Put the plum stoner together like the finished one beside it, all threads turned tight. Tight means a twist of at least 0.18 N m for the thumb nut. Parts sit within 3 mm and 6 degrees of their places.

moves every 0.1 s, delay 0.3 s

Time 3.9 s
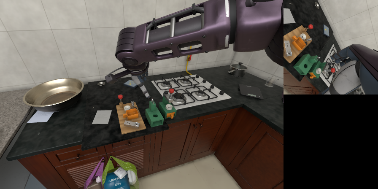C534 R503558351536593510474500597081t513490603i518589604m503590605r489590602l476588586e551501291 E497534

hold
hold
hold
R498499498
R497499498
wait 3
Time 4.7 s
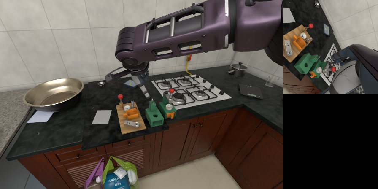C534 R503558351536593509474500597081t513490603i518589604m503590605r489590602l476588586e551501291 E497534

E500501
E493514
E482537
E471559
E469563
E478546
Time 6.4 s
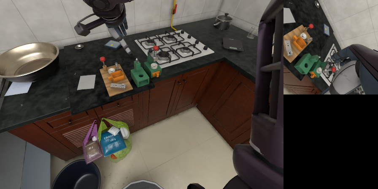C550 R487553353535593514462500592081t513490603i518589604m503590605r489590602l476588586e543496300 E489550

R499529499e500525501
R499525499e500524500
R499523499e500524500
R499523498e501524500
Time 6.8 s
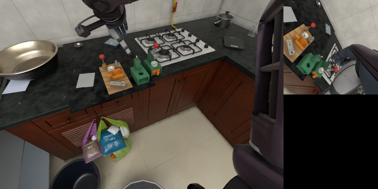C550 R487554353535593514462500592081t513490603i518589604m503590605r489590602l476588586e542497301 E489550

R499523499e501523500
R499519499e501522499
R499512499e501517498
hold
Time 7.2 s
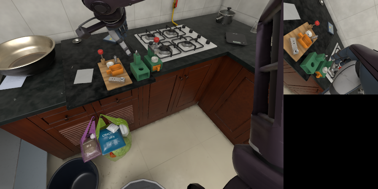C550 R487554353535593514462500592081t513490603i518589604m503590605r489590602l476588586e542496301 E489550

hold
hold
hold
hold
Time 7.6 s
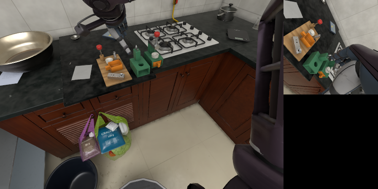C550 R487553353535593514462500592081t513490603i518589604m503590605r489590602l476588586e543495300 E489550

B502498503
B510493511
B521485523
B532478535
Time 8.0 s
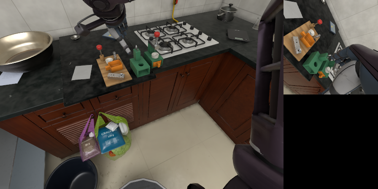C550 R487553353535593514462500592081t513490603i518589604m503590605r489590602l476588586e543496301 E489550

B541472544
B548468551
B552466556
B553465558
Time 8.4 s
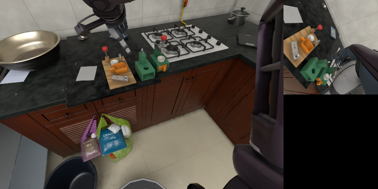C550 R487553353535593514462500592081t513490603i518589604m503590605r489590602l476588586e543496298 E489550

B551466556
B548468552
B543472546
B534477538
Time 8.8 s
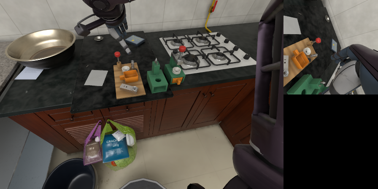C550 R487553353535593514462500592081t513490603i518589604m503590605r489590602l476588586e542496296 E489550

B524484526
B513491514
hold
hold
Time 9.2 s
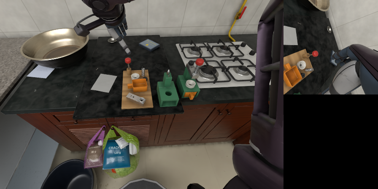C551 R487553352535593514462501592081t513490603i518589604m503590605r489590602l476588586e542495299 E489550

hold
hold
hold
hold
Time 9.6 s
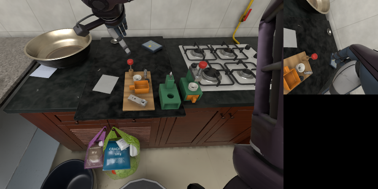C550 R487553353535593514462500592081t513490603i518589604m503590605r489590602l476588586e543495301 E489550

hold
R499499498
hold
hold
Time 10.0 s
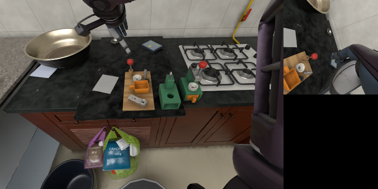C550 R487553353535593514462500592081t513490603i518589604m503590605r489590602l476588586e543496300 E489550

hold
Rr500499500
Ri501500500m501500500r500483501l501493503
Ri502500500r501456489l503469505
Rm502500500r502448464l506449488
Rr502466456l505455464
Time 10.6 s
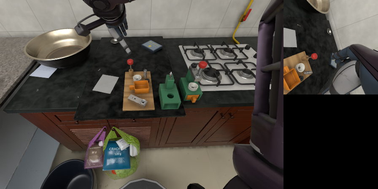C550 R487553353535593514462500592081t513490603i518589604m504590605r489585603l477586587e543496300 E489550

Rr501489467l504479461
Rl500498477
Rl500500495
R499501500t500505501i500496501m500495500r500500498l500500498
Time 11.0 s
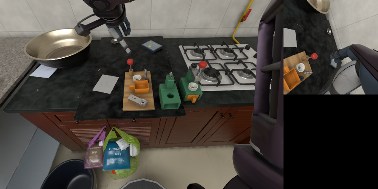C550 R487553353535593514462500592081t513490603i520589604m505590605r492534560l483532558e543496300 E489550

R499510503500502499500t500509502i500493502l500500498
R500522508501504497500t500503501i500497501
R500536514502506495500
R500546519502508494500
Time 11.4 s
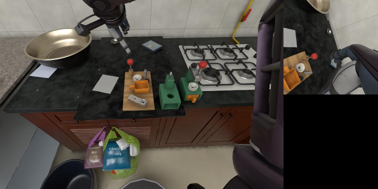C550 R487554354535593514462500593079t513494604i520585605m505586605r491534555l482533551e542496301 E489550

R501552522502509493500e477534525
R501553522502509493500e476538524
R501554522502509493500e473539521
R501553521502509493500e470539516
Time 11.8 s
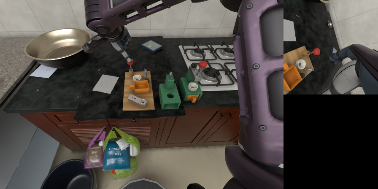C550 R488570361543589512472501596079t513494605i520585606m505585605r491534555l482533550e534505308 E489550

R501551520502508493500e471541514
R500548519503508494500e477546513
R500537515502506495500e485542511
R501527510502504497500e493533508
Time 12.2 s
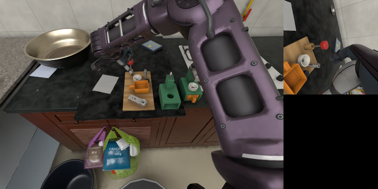C550 R489589368552585508483502598079t513494605i520585606m505585605r491534555l482533550e526516314 E489550

R501513504501502498500e498520505
Re500507501
hold
hold
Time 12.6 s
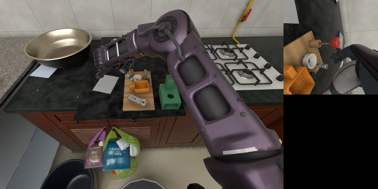C550 R490603374557582505491500600079t513494605i520585606m505585605r491534555l482533550e520534318 E489550

hold
R501509498500500501500t500504501i500499500m500498500
R504520496t500515502i500494501m500492500r500500499l501500499
R506530493500499501500t500504501i500499500m500497500r500500501l501500500
R507533493t500515501i500493501m500492500r500500499l500500499
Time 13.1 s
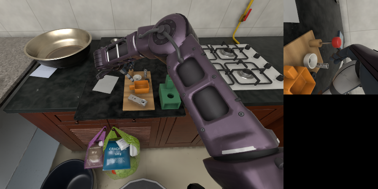C550 R490603374557582505491500600079t513494605i520585606m505585605r491534555l482533550e520534319 E489550

R506531494500500501500t500493498i500501499m500503500r500500501l500500501
R505527496500500501500
R505521498
R505517499e506516503
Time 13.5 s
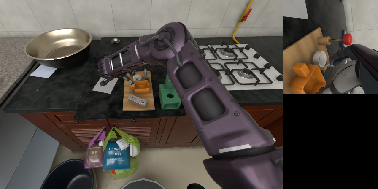C550 R492615372556583506490500599059t513506607i520579606m505577605r491534555l482533549e521541320 E489550

R503510499
R501504499
hold
hold
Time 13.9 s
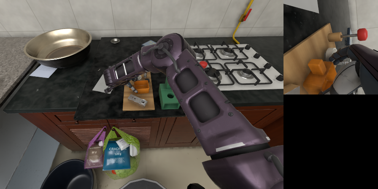C550 R494622371556583505490500599073t513496604i520582605m505582605r492534556l482533550e522545321 E489550

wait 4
R500498500
hold
R500499499
hold
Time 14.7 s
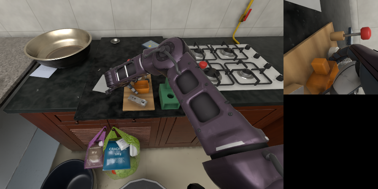C550 R494624371556583506490500599074t513496604i520582605m505582605r492534556l482533550e523547321 E489550

hold
Rt500506500i500495500m500495500
hold
Rt500505500i500495500m500495500
Rt500505500i500495500m500495500
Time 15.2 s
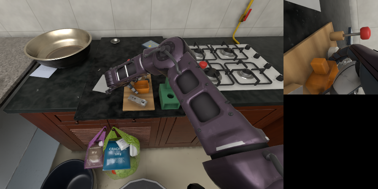C550 R494623371556583506490500599073t513496604i520582605m505582605r492534556l482533550e523547321 E489550

Rt500505500i500495500m500495500
Rt500501500i500499500m500499500
Rt500506501i500498501m500498500r500500499l500500499
Rt500512501i500496501m500496500r500500497l501500498
Rt500514500i500494500m500495499
Ri500493500l501500498
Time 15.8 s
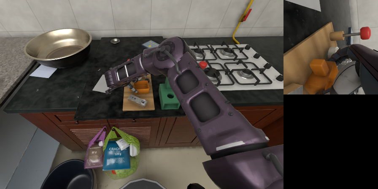C550 R494623371556583506490500599062t513501604i520576605m505576605r492534556l482533550e523547321 E489550

R500493499m500494500r500500498l501500498
R500482498r500500498
R502471495500495500500t501512500r500500498l500500498
R505467488500488500500
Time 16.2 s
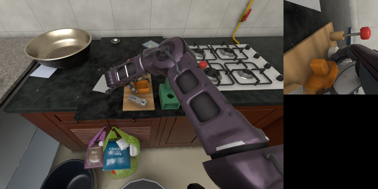C550 R494623371556583506490500599060t513504605i520576605m506576605r492534553l483533548e523547321 E489550

R508468481500483500500r500500498l500500498
R510475476500481500500
R510483474500480500500r500500498l500501498e529471495
R509489473500479500500
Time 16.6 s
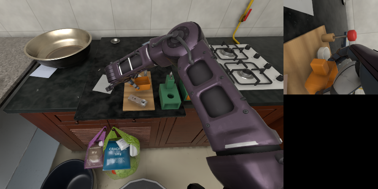C550 R496611368554583513477500597060t513504605i520576605m506576606r492534550l482533546e531535321 E489550

R509492473500480499500
R508495473499480499500i499493500r500501499l500501499
R508498473499480500500
R507500474499480500500e533502497
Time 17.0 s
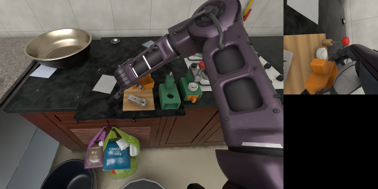C550 R499606360549583526454499589060t513504605i520576605m506576606r492533549l482534544e540527320 E489550

R507501475500480500500e537508497
R507502475500480500500r500501499l500501500e539514497
R507503475500479500500e539516495
R507504476500479499500e538517493
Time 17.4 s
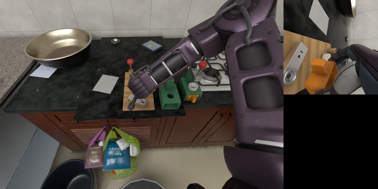C550 R502606349539583540429500571060t513503605i520575605m506576606r492534548l482534543e555525318 E489550

R507505476500480499500e538518491
R508506475499480500500e538521488
R509507475499480500500e540521486
R510509475500479500500e538519484
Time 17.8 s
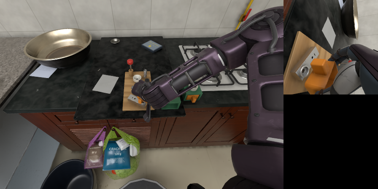C550 R505607340527583549412500548060t513503605i520575605m506576606r492535547l482535543e569531315 E489550

R511510474500479500500e538521480
R513513473500480500500e539524476
R519516474499481500500e543527468
R525519475499482500500e544526461
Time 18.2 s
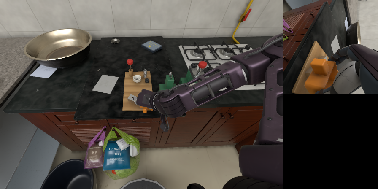C550 R508610332514583554403500525060t513503605i520575605m506576606r492535547l482535543e580538311 E489550

R534521479500487500500e545524453
R543521486500493500500e542520445
R547518494e536514443
R545512500e528509447
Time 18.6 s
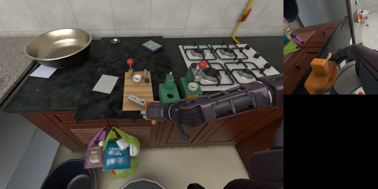C550 R517617321499583556400500499060t513503605i520575605m506576606r492535547l482535543e600550295 E489550

R534507503e518505460
R521504504
R509502504
hold
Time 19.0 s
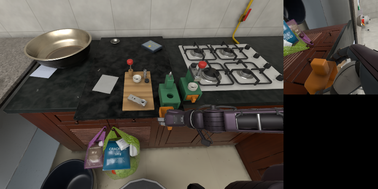C550 R534623321498583556400499497060t513503605i520575605m506576606r492535547l482535543e612554275 E489550

hold
hold
R499500499
hold
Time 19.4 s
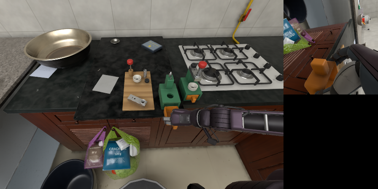C550 R537623322498583556400500497060t513503605i520575605m506576606r492535547l482535543e613554272 E489550

R499500500
R499500502502500500500
R499499503503500500500
R499499503503500499500
R499499503503501499500
R499500502503501500500
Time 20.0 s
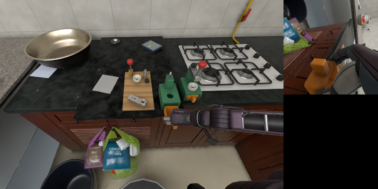C550 R537623322498582557400500497060t513503605i520575605m506576606r492535547l482535543e613555272 E489550

R499500504503500500500
R499500507502500500500
R498499512
R498500516501500500500
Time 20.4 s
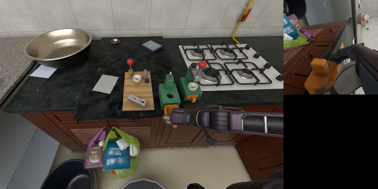C550 R537623323499580560400500498060t513503605i520575605m506576606r492535547l482535543e613555273 E489550

R499500519
R498500519e495501510
R498500518
R498500517
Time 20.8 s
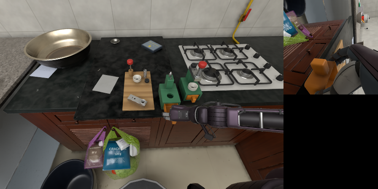C550 R537623329499579562400501497060t513503605i520575605m506576606r492535547l482535543e611554276 E489550

R499499513
R499499507
hold
hold
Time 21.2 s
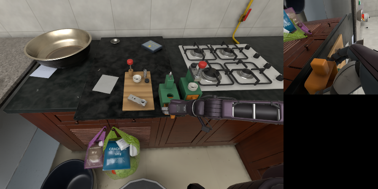C550 R537623336499579562400501497060t513503605i520575605m506576606r492535547l482535543e609554280 E489550

hold
R499500499t500506500i500497500m500497499
Rt499500500i500499500m500499500
Rt500498500i500502500m500502500
Rt500496500i500504500m500504500
Rt500494500i500507500m500507500r500500501l500500501
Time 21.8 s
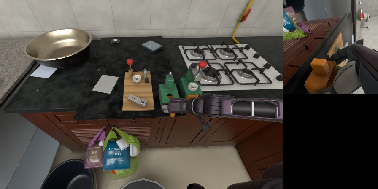C550 R537623337499579562400500497060t513503605i520576605m506576606r492535547l482535543e609554281 E489550

Rm500505500r500499505l501498504
Rr500499504l500499503
Rl500498504
R498501494r500500502l500499503
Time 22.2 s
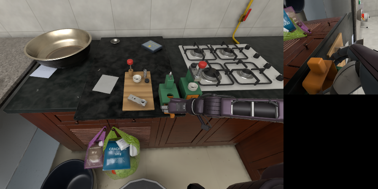C550 R537623336499579562400500497069t513498605i520580605m506580606r492535547l482535543e609554281 E489550

R497503483
R494506472
R492507466r500500502l501500501
R486506471
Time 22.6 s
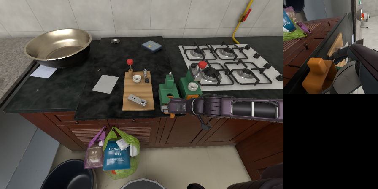C550 R537623336499579562400501497075t513495605i520583605m506583606r492534552l482533548e609555280 E489550

R478503482
R476501496r500500501
R482500507
R490500514
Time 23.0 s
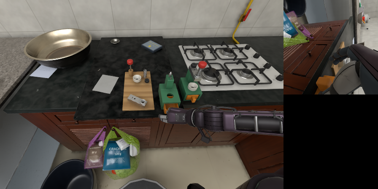C550 R533626324499579562400501498075t513495605i520583605m506583606r492534554l482533550e610559278 E489550

R495499516
R498499516
R499500516
R499500513
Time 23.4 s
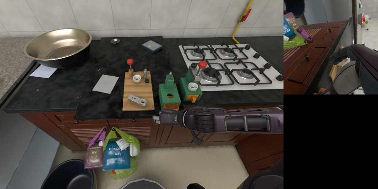C550 R527626327499579562400501498075t513495605i520583605m506583606r492534555l482533550e607560284 E489550

hold
hold
hold
R499494491t500505500i500494500m500496500
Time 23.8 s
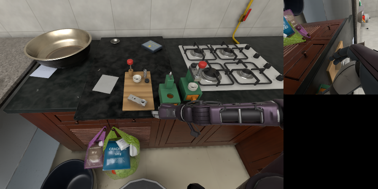C550 R527626332499579562400500497075t513495605i520583605m506583606r492534555l482533550e606560286 E489550

R498488485
R494481488499498500500t500504500m500496500
R488477500499497500500t500503500
R480474517499496500500t500508501i500496501m500496500r500500499l500500499e489480521
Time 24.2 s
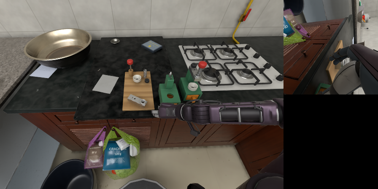C550 R527626331499579562400500497073t513497605i520582605m506582606r492534555l482533550e606559286 E489550

R474474531498495500500t500502500i500498500m500499500r500500501l500500501e479476533
R472477542498494499500t499499500i500501500l500500501e471470537
R472482546498494500500e465469538
R474486546498494500500e464470534
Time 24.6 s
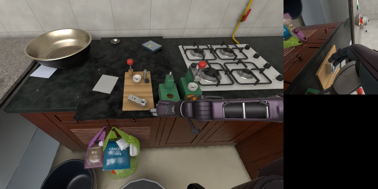C550 R523617331497579561400500494062t513503605i520577605m506577606r492534555l482533549e605555288 E489550

R477489544498494500500e463471529
R480491540499495500500e463477525
R482494537500496500500e473496519
R483497533500497500500e483517514
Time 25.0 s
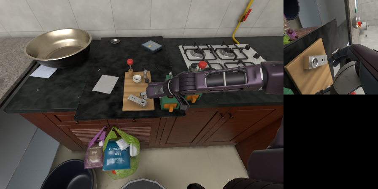C550 R511609350492581557401500485063t512502605i520577605m506577606r492534556l482533550e589541305 E489550

R483500535499496500500e485531513
R481501542499494500500e475535517
R479505546498494500500
R479511545499494500500
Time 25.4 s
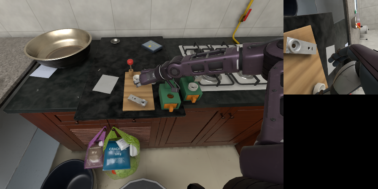C550 R505607365489582556402501480063t512502605i520577605m506577606r492534556l482533550e580544312 E489550

R484516536499495500500
R490518523
R496514511500498500500
R499507503501499500500
